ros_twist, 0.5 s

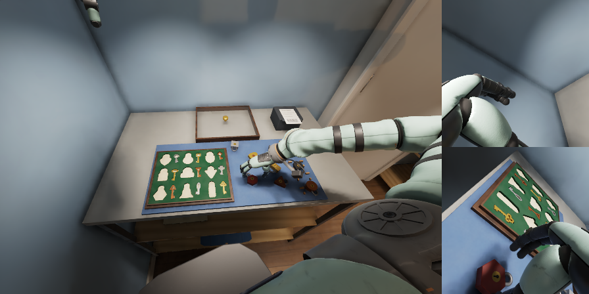R 344 -276 55, 0 0 -100, 46 89 0, 57, tips 13 4 104, 20 74 105, 5 75 105. L 479 27 516, 13 15 -98, -98 -10 -15, 81, tips 13 10 103, 18 -89 104, 3 -90 105. Base. Head -22 45. Camera 108 -33 564, 60 -27 -75, -38 -93 3

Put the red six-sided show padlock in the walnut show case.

right_twist: {linear: {x: 0.001, y: 0.000, z: -0.051}, angular: {x: 0.00, y: 0.00, z: 0.02}}
right_gripper: {position: 0.038}
right_thumb: {thumb_x: 0.000, thumb_y: 0.011, thumb_z: 0.000}
right_index: {index_x: 0.000, index_y: -0.014, index_z: 0.000}
right_middle: {middle_x: 0.000, middle_y: -0.015, middle_z: 0.000}
left_twist: {linear: {x: 0.000, y: 0.000, z: 0.000}, angular: {x: 0.00, y: 0.00, z: 0.00}}
left_gripper: {position: 0.081}
left_thumb: {thumb_x: 0.000, thumb_y: 0.000, thumb_z: 0.000}
left_index: {index_x: 0.000, index_y: 0.000, index_z: 0.000}
left_middle: {middle_x: 0.000, middle_y: 0.000, middle_z: 0.000}
cmd_vel: {linear: {x: 0.000, y: 0.000}, angular: {z: 0.000}}
head: {pan: 0.00, tilt: 0.00}
